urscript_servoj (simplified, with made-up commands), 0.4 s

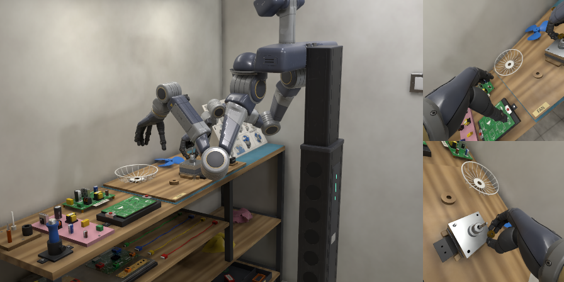R joints 23 39 -74 98 20 -75 31, 468 16 909, 0 -2 -100, 88 48 -1, 17, tips 15 32 124, 23 63 125, 6 63 125, -10 42 58, -22 40 53. L joints 82 45 -56 118 56 -96 -4, 410 334 1041, 0 0 -100, -98 21 0, 96, tips 15 9 124, 21 -102 125, 4 -102 125, -12 -103 122, -27 -100 105. Torso joints 635. Base. Camera -680 1646 1476, 52 -82 -24, -84 -53 -2
right: servoj([0.4065, 0.6815, -1.3002, 1.7157, 0.3475, -1.3053, 0.5325])
right: rq_move(210)
right: set_thumb([0.015, 0.032, 0.124])
right: set_index([0.023, 0.063, 0.125])
right: set_middle([0.006, 0.063, 0.125])
right: set_ring([-0.010, 0.042, 0.058])
right: set_little([-0.022, 0.040, 0.053])
left: servoj([1.4259, 0.7809, -0.9744, 2.0646, 0.9804, -1.6797, -0.0705])
left: rq_move(1)
left: set_thumb([0.015, 0.009, 0.124])
left: set_index([0.021, -0.102, 0.125])
left: set_middle([0.004, -0.102, 0.125])
left: set_ring([-0.012, -0.103, 0.122])
left: set_little([-0.027, -0.100, 0.105])
set_torso([0.635])
set_base([0.000, 0.000, 0.0000])

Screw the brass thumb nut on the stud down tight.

right: servoj([0.4626, 0.8847, -1.3014, 1.4779, 1.1624, -1.1587, -0.5398])
right: rq_move(213)
right: set_index([0.024, 0.062, 0.125])
left: rq_move(2)
left: set_thumb([0.015, 0.008, 0.124])
left: set_index([0.021, -0.103, 0.125])
left: set_little([-0.028, -0.102, 0.104])
set_base([0.000, 0.000, 0.0001])
